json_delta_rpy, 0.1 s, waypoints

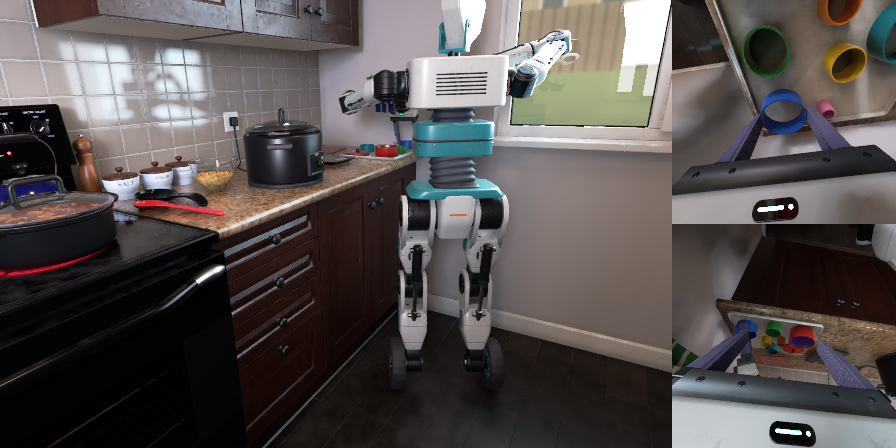R 367 -8 1084, 32 56 -77, -87 50 0, 128. L 582 96 963, 30 -17 -94, 50 87 0, 81. Base. Camera -1555 357 1226, 95 5 -31, 4 -100 -3

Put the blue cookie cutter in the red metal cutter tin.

{"right": {"position": {"x": -0.1, "y": 0.5, "z": 0.2}, "rotation": {"roll": 0.0, "pitch": 0.1, "yaw": -0.5}}, "left": {"position": {"x": -5.2, "y": 2.6, "z": 40.3}, "grip": 0.61}, "base": {"forward": -0.1, "left": -0.2, "turn_left": 0.0}}
